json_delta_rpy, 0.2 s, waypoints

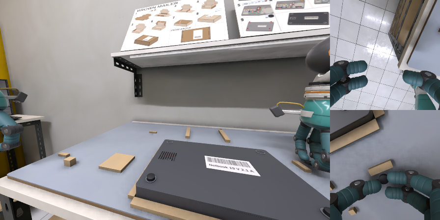R 416 -334 819, 0 0 -100, 81 -59 0, 5, tips 0 -14 129, 12 11 131, -12 7 130. L 413 382 853, 0 0 -100, 1 -100 0, 47, tips 0 32 129, 12 -31 131, -12 -31 130. Base. Head 0 8. Camera 189 0 975, 99 0 -14, 0 -100 0

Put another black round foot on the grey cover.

{"right": {"position": {"x": 0.0, "y": 0.0, "z": 17.0}, "grip": 0.02, "thumb": {"thumb_x": 0.0, "thumb_y": 1.6, "thumb_z": -0.7}, "index": {"index_x": 0.0, "index_y": -2.2, "index_z": -0.8}, "middle": {"middle_x": 0.0, "middle_y": 0.1, "middle_z": 0.0}}, "left": {"position": {"x": -0.2, "y": 0.1, "z": 0.0}, "thumb": {"thumb_x": 0.0, "thumb_y": -0.1, "thumb_z": 0.0}, "index": {"index_x": 0.0, "index_y": -0.5, "index_z": -0.2}, "middle": {"middle_x": 0.0, "middle_y": -0.2, "middle_z": 0.5}}, "base": {"forward": -0.1, "left": -0.2, "turn_left": 0.0}}
